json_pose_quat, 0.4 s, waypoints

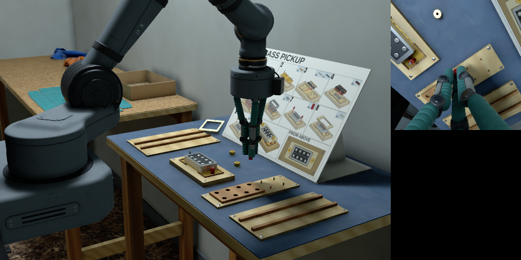R 544 71 82, 0 0 -100, 99 12 0, 8. Base. Camera -104 -839 493, 46 83 -31, 88 -48 -1
{"arm": {"position": [0.544, 0.071, 0.082], "rotation": [0.003, 0.664, 0.748, 0.000], "gripper": 0.008}, "base": [0.000, 0.000, 0.000]}

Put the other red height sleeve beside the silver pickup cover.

{"arm": {"position": [0.491, 0.197, 0.083], "rotation": [0.001, 0.664, 0.748, 0.000], "gripper": 0.000}}
